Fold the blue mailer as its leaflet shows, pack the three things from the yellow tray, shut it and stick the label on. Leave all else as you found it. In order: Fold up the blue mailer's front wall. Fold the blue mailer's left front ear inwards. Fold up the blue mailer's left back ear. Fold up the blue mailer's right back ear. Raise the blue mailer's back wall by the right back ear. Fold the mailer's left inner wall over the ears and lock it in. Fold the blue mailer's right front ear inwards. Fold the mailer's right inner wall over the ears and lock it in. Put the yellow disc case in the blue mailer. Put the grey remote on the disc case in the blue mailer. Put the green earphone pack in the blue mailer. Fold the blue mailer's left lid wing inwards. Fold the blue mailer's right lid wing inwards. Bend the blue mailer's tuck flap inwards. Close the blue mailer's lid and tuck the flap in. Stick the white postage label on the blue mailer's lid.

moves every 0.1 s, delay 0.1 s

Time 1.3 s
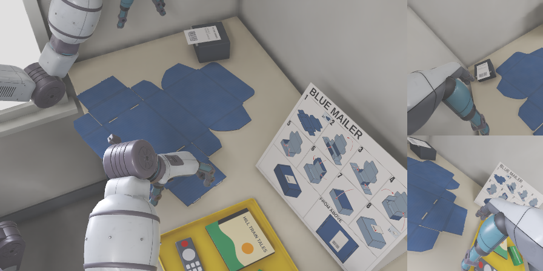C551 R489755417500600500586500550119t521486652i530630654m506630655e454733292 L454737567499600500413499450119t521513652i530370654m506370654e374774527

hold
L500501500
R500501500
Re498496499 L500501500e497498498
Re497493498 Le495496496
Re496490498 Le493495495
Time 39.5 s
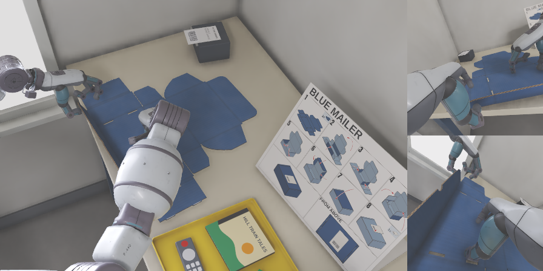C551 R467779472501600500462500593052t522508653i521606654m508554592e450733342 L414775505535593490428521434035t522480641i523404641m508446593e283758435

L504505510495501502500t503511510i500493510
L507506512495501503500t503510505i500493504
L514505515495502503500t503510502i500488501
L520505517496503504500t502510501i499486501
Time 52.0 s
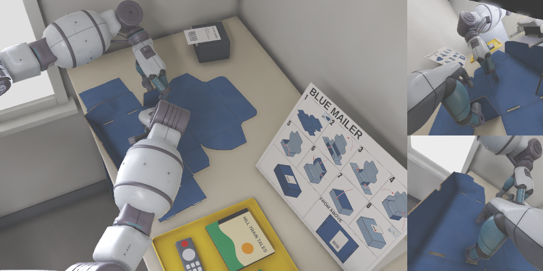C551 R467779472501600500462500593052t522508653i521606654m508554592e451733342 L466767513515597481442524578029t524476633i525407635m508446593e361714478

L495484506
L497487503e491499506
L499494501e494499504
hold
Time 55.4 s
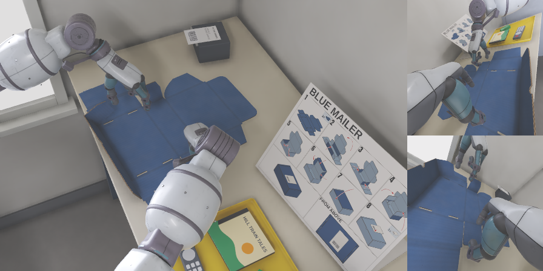C551 R500778457497600509476491597029t524524636i524592636m508554593e457730330 L448761492502600499403502523054t521493653i522391654m508446593e319740470

R504512500t500500498 L494534489501495502500
R502508500 L496539492
R501504500 L497538494
L497532496
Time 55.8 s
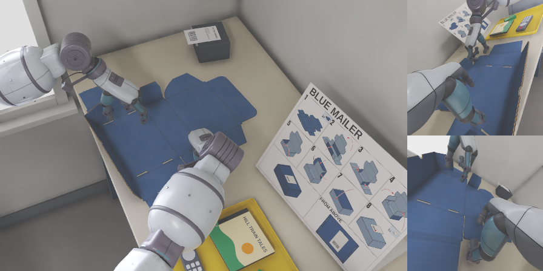C551 R501782457497600509476491597029t524524634i524593635m508554593e456731331 L445774488500600500401500517054t521493653i522391654m508446593e315744465

L499522498
L500516499
L500511499
L499512499
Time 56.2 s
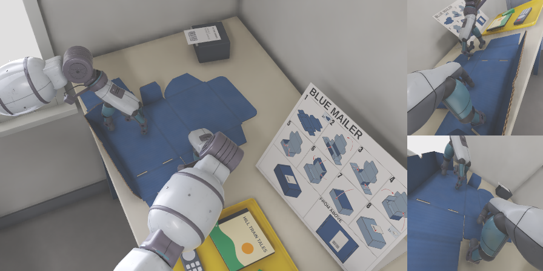C551 R501782457498600509476491597029t524524633i524593635m508554593e456730331 L445780487499600500401499517055t521494653i521392654m508446593e315745464

Lt500498500
hold
Li500501500
Lt501498500
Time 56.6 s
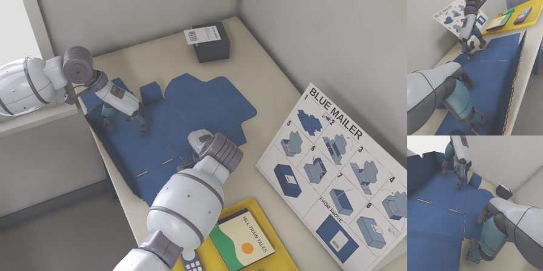C551 R501783457497600509476491597029t524524633i524593635m508554593e456731331 L445781487499600500401499517055t521494653i521391654m508446593e315745464

hold
Lt501497500i501501501
hold
R503499503 Li501502501
R504498504 Lt501497501
R504498504
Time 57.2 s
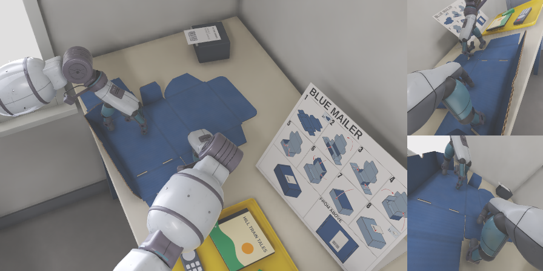C551 R501782457497600509476491597029t524524633i524593635m508554593e456730331 L445781487500600500401500517054t521493653i521391655m508446593e314745464

Lt502496501
R501500501
Lt501496500
Lt501494500i501505500m500500498
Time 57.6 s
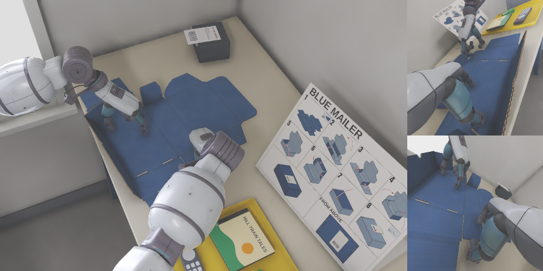C551 R502782457497600509476491597029t524524633i524593635m508554593e457730332 L445780487500600500401500517054t521493653i521391655m508446593e315745464

Lt501490500i501508500m500501496
L499514500t501491500
L499515500t501492500i501507500m500500496
Lt500494500i500505500m500500496
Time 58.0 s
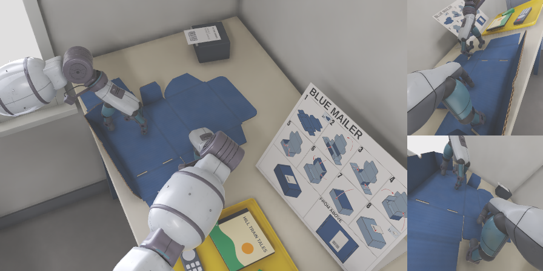C551 R502782457498600509476491597029t524524633i524593635m508554593e457730332 L445781487500600500401500517054t521494653i521391654m508446588e315745464

Lt500495500i500504500m500500496
L499515500t501496501i501503501m500500497
Lm500499500
L499515500t501497501i501502501m500499502
Lm500500503
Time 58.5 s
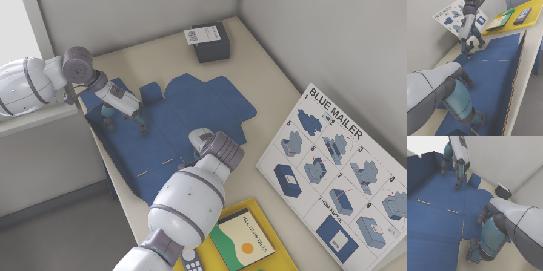C551 R502782457497600509476491597029t524524633i524593635m508554593e457730332 L445780487500600500401500517055t521494653i521392655m508446585e315745464

Lt500495500i500504500
R502503502 L499516500t501492500i501507500m500500499
R502505502 Lm500500496
R501506502 L499516500t501493500i501506500
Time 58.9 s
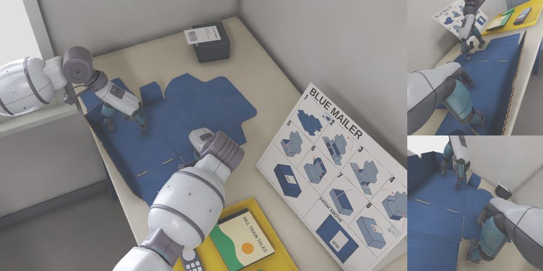C551 R502782457497600509476491597029t524524633i524593635m508554593e457730332 L445781487500600500401500517055t521494653i521392654m508446586e315745464

R501506502 Lt501494500i501504500m500500497
R501505502 Lt500495501m500500499
R501504502 Lt500496501i500503501m500500502
R500503503 Li500502501m500500503
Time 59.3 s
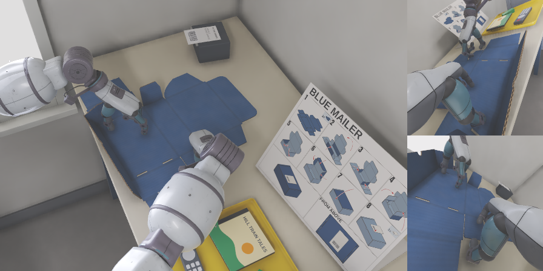C551 R502784457497600509476491597029t524524633i524593635m508554593e456730332 L445781487500600500401500517055t521494653i521392654m508446584e315745464

R500503504 Lt500497500m500500504
R499503505 Lm500500503
R499503505 Lt501494500i501504500
R499503505 Lm500500499
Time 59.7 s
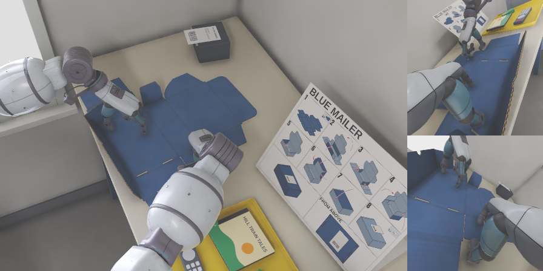C551 R501784458498600509476491597030t524523633i524593635m508554593e456730333 L445781487500600500401500517055t521494653i521392655m508446588e315745464

R498503506 Lt501495501i501503500
R501502502
hold
Lm500500501
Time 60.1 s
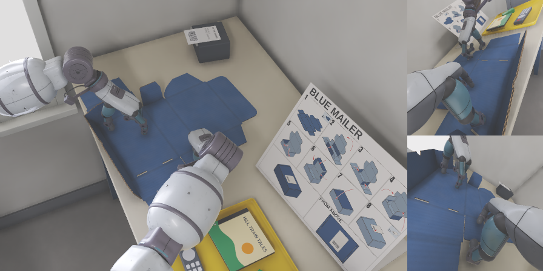C551 R501784458498600509476491597030t524523633i524593635m508554593e456730333 L445781487500600500401500517055t521494653i521392654m508446586e315745464

R501502502t500501499
hold
Lt501496500
Rt501501500 Li500502500
Lt500497500m500500501
R500502503 Lm500500502
R500502503501500500500 Li501501501
R500501504t500501499 L499517500m500500502
R499500504
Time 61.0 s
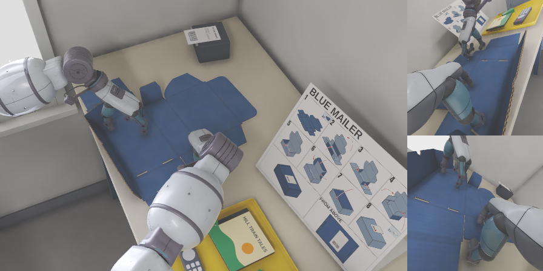C551 R501784458498600510476490596030t524523634i524593635m508554593e456731333 L445781487500600500401500517055t521494653i521392654m508446589e315745464

R499497504
R499493505500499501500 Lm500500501
R498489506500497501500t501502499
R497485508500496500500 Lm500500501
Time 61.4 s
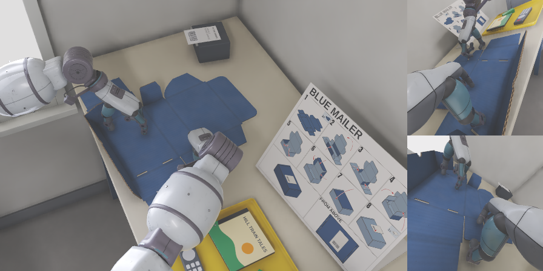C551 R501781459497599510474490596030t524523634i524593635m508554593e456730333 L445781487500600500401500517055t521494653i521392655m508446591e315745463

R494483510500495500500t501503499
R492481513501495501500 Lt501497501
R490481517502494502500
R488483520503494502500
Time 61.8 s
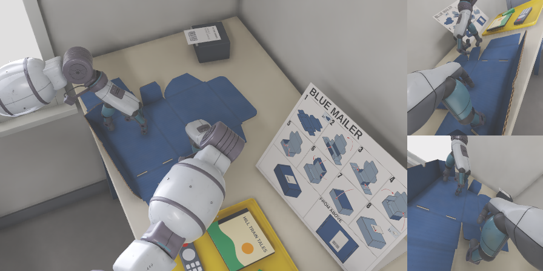C551 R498772462496599511467488594029t524524633i524593635m508554593e458727336 L445781487500600501401500517055t521494653i521393655m508446591e315745463

R486486523505494502500 Lt501496500i501501500
R485491524506493503500t500502499 Lt501494500i501504500m500500498
R485497525506493503500 Lt501492500i501505500m500500496
R486502523505494503500t500499501 Lt501494501
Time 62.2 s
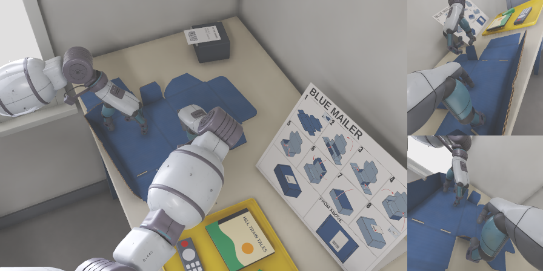C551 R492766471492598517458481589026t524527631i524593635m508554593e457726343 L445781487500600501401500517055t521494653i521392654m508446589e315745464

R489505519504495503500t500498502 Lt501495501i501504501m500500496
R493506513504497503500t500497502 Lt501496501i501503501m500500498
R498502508t500498502 Lm501500500
L498517500t500496500i500501500m500500502
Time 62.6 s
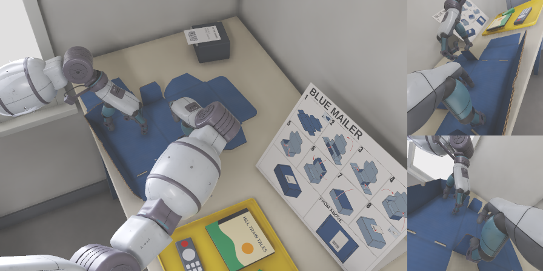C551 R488767476488597522455475586029t524524633i524593635m508554593e455726347 L445780487500600500401500517055t521494653i521392655m509446586e315745464

R501501503500499500500t500499501 Lt500494500i500504500
Lt501492500i501506500m500500498
Lt501493500i501505500m500500497
Lt501494500i501504500
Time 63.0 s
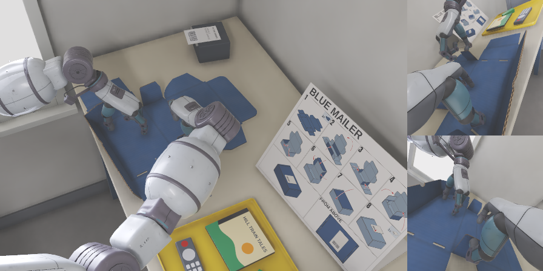C551 R488767476488597522454475585030t524523634i524593635m508554593e455726347 L445781487500600500401500517055t521494653i521392654m509446586e315745464

Lt500495501i500503501
R501504501t500500499 Lt500496501i500503501m500500501
R501506501 Li500502501m500500503
R501507501t500501499
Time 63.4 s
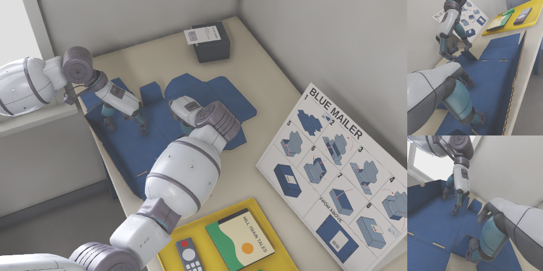C551 R488768476488597522454475585030t524523633i524593635m508554593e455726347 L445780487500600500401500517055t521494653i521392655m509446587e315745464

R501505501 Lt501493500i501505500
Lt501491500i501507500m500500498
Lt501490500i501508500m500500496
Lt501492500i501506500
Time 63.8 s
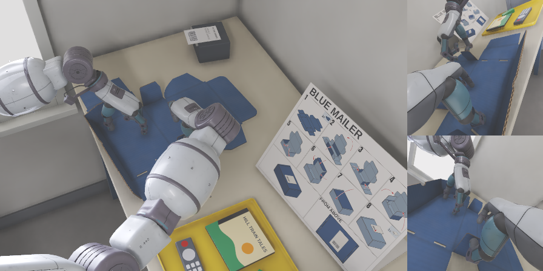C551 R488768476488597522454475585029t524524633i524593635m508554593e455726347 L445781487500600500401500517055t521494653i521392655m509446585e315745464

Rt500500501i500497500 Lt501494501i501504500m500500497
R502503502i501495500 Lt501495501i501503500m500499499
R503504501499500499500 Lt500496501m500500502
R505505500497500499500i501495500 Li500502500m500500503
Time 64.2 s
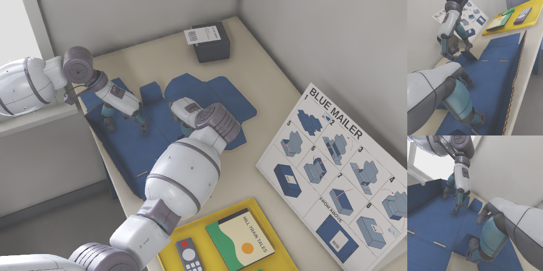C551 R489768476489597521454476585027t524524634i525588635m508554593e455726347 L445781487500600500401500517055t521494653i521392654m509446584e315745464

R506505500496500499500i501495500 Lm500500504
R506506501496499498500i500495500 Lt500497500m500500504
R505506501497499498500i500495500 Li501501500
R506506500497499498500i500495500 Lm500500503
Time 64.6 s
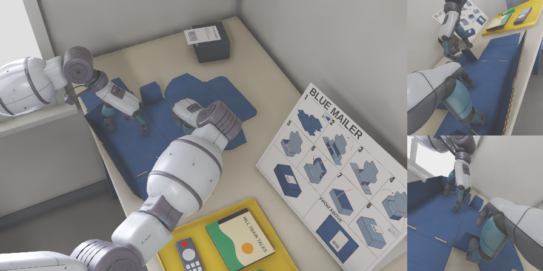C551 R491770475491598517453481586024t524524634i526583635m508554593e456724349 L445781487500600500401499517055t521494653i521392654m509446588e315745464

R507506499496500498500i501495500
R507506500496500498500i501495500 Li500501501m500500502
R506506500496500498500i501495500
R506507500496499498500i500495500
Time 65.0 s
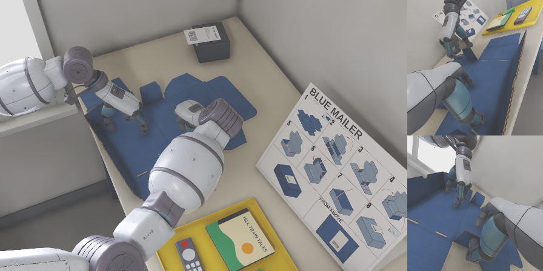C551 R493771474494599512452486587021t524524634i527577635m508554593e457722350 L445781487500600500401500517055t521494653i521392654m509446591e315745464

R506506500496499498500i500495500
R506506500496499499500i500495500
R506506500496500499500i501495500
R506507500496500498500i501495500
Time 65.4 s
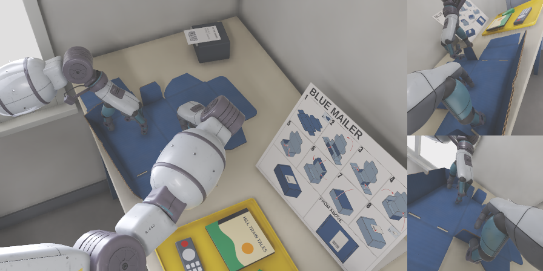C551 R495773473496600507451492587018t524524634i527571635m508554593e458719352 L445781487500600500401500517055t521494653i521392654m509446591e315745464

R506506501497499498500i501495500 Lm500500501
R505505501498499499500t500501500i500499500
R504504501498500499500t500507498i500496497m500500498
Rt501513496i502491494m500499496
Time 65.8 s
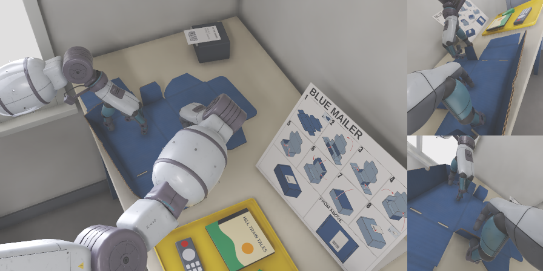C551 R497774472498600503450496587015t525525634i528567635m508554593e458718354 L445781487500600500401500517055t521494653i521392654m509446592e315745464

Rt501518494i503486491
Rt501513496i502489494m500500496
Rt501514496i502488495m500500496
Rt501513497m500500496
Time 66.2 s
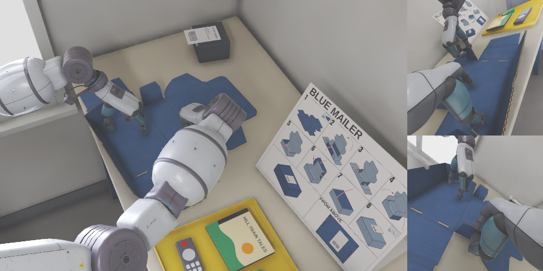C551 R497774472498600503450496587000t525539632i529558631m508554587e458718354 L445781487500600500401500517055t521494653i521392654m509446592e315745464

Rt501514495m500500496
Rm501500496
Ri503488492m501500496
R500504500m500500496
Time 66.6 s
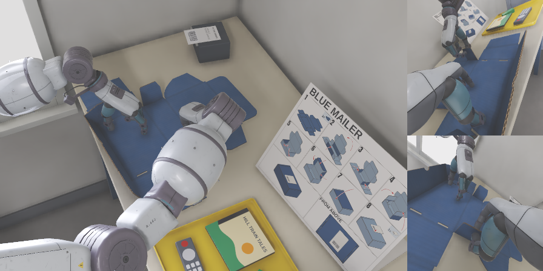C551 R497773472498600503450496587000t525539632i529558632m509554582e458718354 L445781487500600500401500517055t521494653i521391654m509446592e315745464

R496502499
R490499498500500499500m500501498 L499517500
R484497496501500498500
R481496494502501497500m500502499
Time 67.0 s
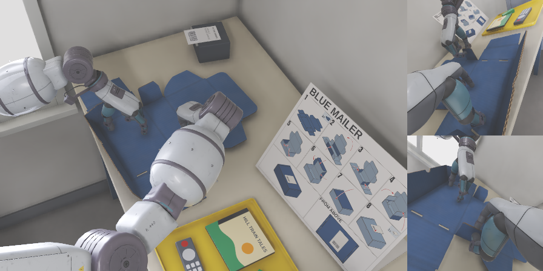C551 R493771471501600505451496587000t524539632i529558633m509555579e458720350 L445781487500600500402500517055t521495653i521392655m509446592e315745464

R478497492503503497500t503515494i503487491
R476499491504505496500
R475502489505507496500e494523462
R474507490505510495500
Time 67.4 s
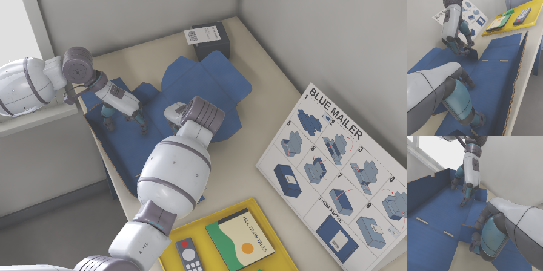C551 R485769467508599510458494590000t523540632i529558633m509556579e457728337 L445781487500600500402500517055t520495653i521393655m509446592e314745464

R474511491505513494500
R475515493504516494500
R478517495504517494500
R483518498503515495500t504514495i503487489
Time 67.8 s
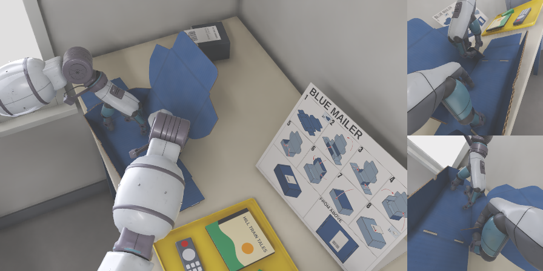C551 R476772464520597513478492597000t522540632i529558634m509556579e450738325 L445781487500600500402500517055t520495653i521393655m509446592e314745464

R487518500502512496500
R493515501501507497500
R497513502500503499500
hold
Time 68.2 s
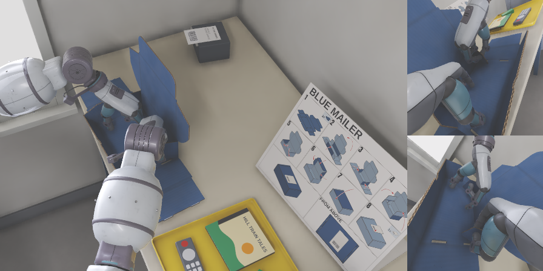C551 R473775464525596512487491599000t523540632i529558633m509556579e445743323 L445781487500600500402500517055t520494653i521392655m509446592e314745464

R501508502
hold
L500518501
hold
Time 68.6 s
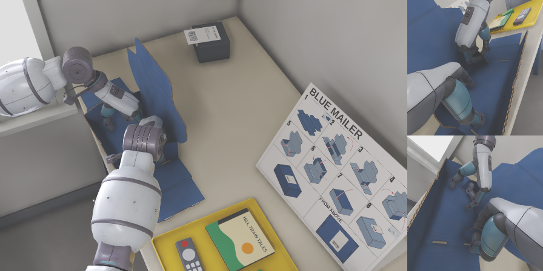C551 R473776464525596512487491599000t523540632i529558633m509556579e445743323 L445781487500600500402500517055t520495653i521393655m509446592e315745464

R502508502
R502510502t504514495i503486488
R502511502
R502512501
hold
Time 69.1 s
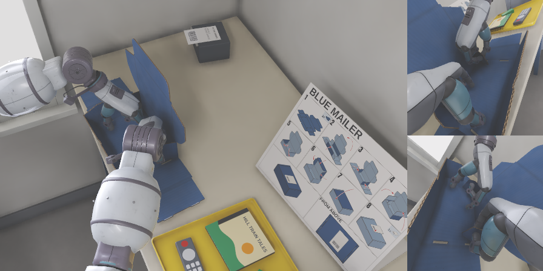C551 R473776464525596512487491599000t524540632i529558633m509556579e444743323 L445781487500600500402500517055t520495653i521392655m509446592e315745464

hold
hold
R502512502 L502503502
L501501502
Rt502515494i502488492 L501491502500498500500
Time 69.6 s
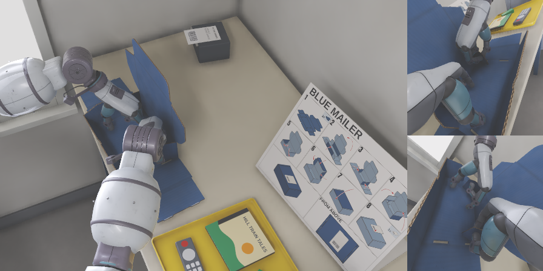C551 R473776464525596512487491599000t524539632i529558632m509556578e444743323 L445780487500600500402500517053t520493653i521392655m509446592e315745464

R502512500 L500482502500497500500t501500500m500500501
L500483501
R502511499 L500495501m500500501
R502512500
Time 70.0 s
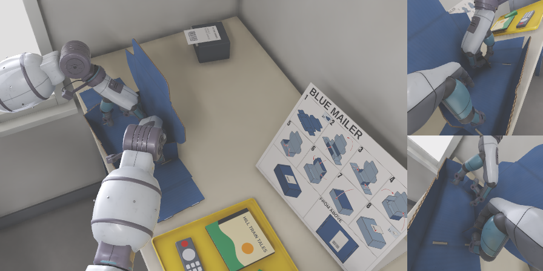C551 R473776464525596512487491599000t524539632i529558632m509556579e444743323 L445774487500600500401500515053t521492653i521392655m509446592e314744465

R502513500
hold
L501501501
R502514499
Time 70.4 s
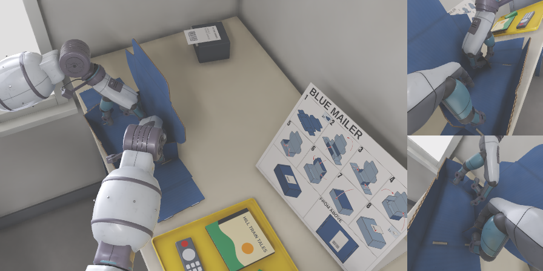C551 R473776464525596512487491599000t524540632i529558632m509556579e444743323 L445774487500600500401500515053t522492653i521392655m509446593e314744465

L502510500500501500500
L502524499500502500500
R502514500 L501519498
L500496500500500500500
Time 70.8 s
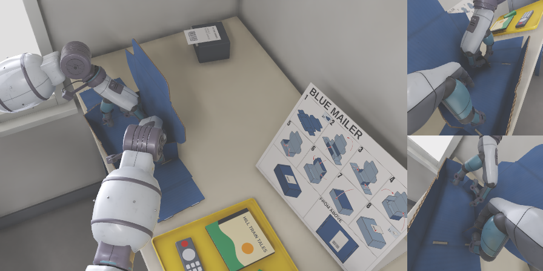C551 R473776464525596512487491599000t524540631i529559632m509556578e444743323 L445779487500600500401500517053t522492653i521392655m509446593e314745464

L500484502500499500500i500499500
R502513499 L500491502
L500502501499499501500
L501503501
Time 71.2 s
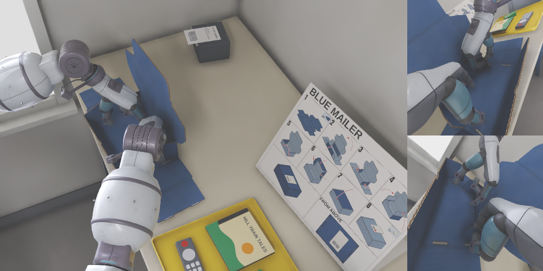C551 R473776464525596512487491599000t524540632i529559632m509556578e444743323 L445774487500600501401500516053t522492653i521392655m509446593e314744465

hold
L500500501500499500500t500497500i500501500
L497491504500495500500t500495498i500505499
L494481506500489500500t501491492i501508493
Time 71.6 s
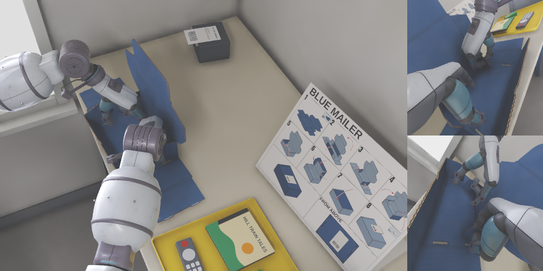C551 R473776464525596512487491599000t524540632i529559632m509556578e444743323 L444774487500600500401500514052t522491653i521392655m509446593e313744465

L491478509500484500500t502489484i502510488
L488481510499481501500t502490483i502509484
L487484511499480501500t501493493i501503496
L487485512499479501500t499498495i501503493
